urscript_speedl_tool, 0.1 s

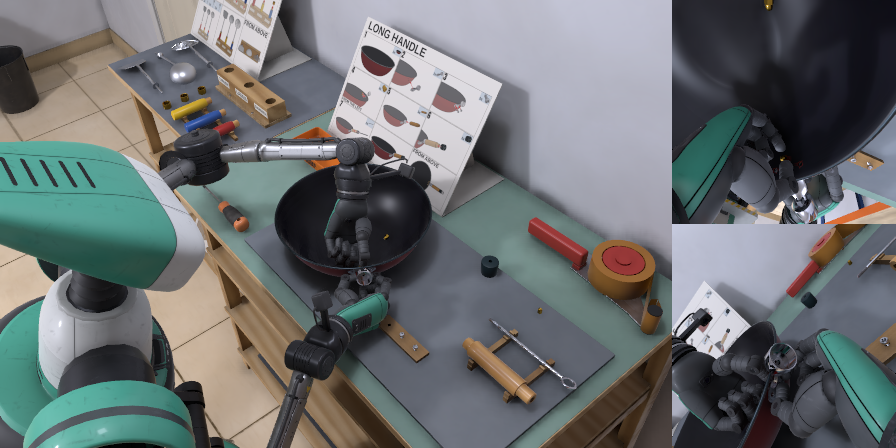R -22 878 807, -8 13 99, 99 13 6, 0, tips 17 35 106, 19 54 108, 6 44 65, -10 42 58, -21 41 52. L -26 875 807, 6 38 -92, 30 -89 -35, 4, tips 18 -33 107, 18 -61 108, 6 -44 74, -10 -40 66, -22 -38 59. Base. Camera 952, -5 68 73, 100 8 0

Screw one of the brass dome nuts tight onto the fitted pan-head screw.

speedl(in_tool([0.000, 0.000, 0.000, 0.00, 0.00, 0.00]), a=5) # right
rq_move(255) # right
set_thumb([0.000, 0.000, 0.000]) # right
set_index([0.000, 0.000, 0.000]) # right
set_middle([0.000, 0.000, 0.000]) # right
set_ring([0.000, 0.000, 0.000]) # right
set_little([0.000, 0.000, 0.000]) # right
speedl(in_tool([0.005, -0.001, -0.006, -0.03, -0.05, 1.68]), a=5) # left
rq_move(255) # left
set_thumb([0.000, 0.000, 0.000]) # left
set_index([0.000, 0.000, 0.000]) # left
set_middle([0.000, 0.000, 0.000]) # left
set_ring([0.000, 0.000, 0.000]) # left
set_little([0.000, 0.000, 0.000]) # left
set_base([0.000, 0.000, 0.00])
